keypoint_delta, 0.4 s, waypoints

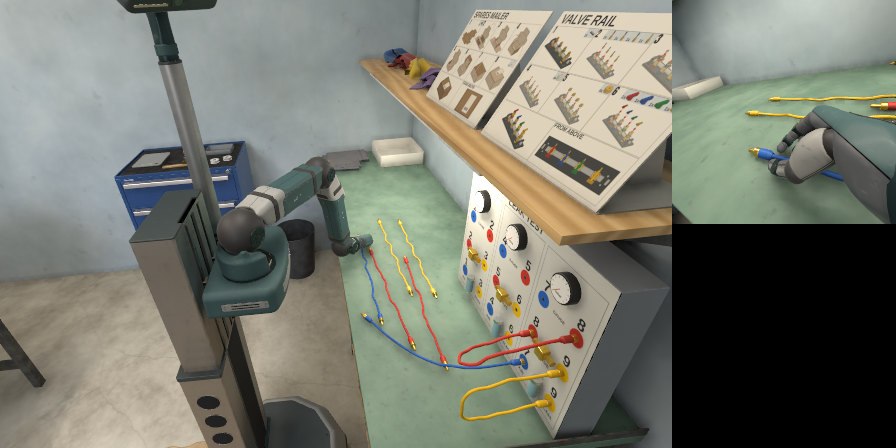R 53 893 1323, -15 58 80, 98 0 19, 6, tips 16 32 123, 16 61 125, 6 43 74. Base. Camera 909, -3 52 86, 100 6 0

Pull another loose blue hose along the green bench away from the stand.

R501506499497499500505499502t499498501i499502501m500500500 B500500500
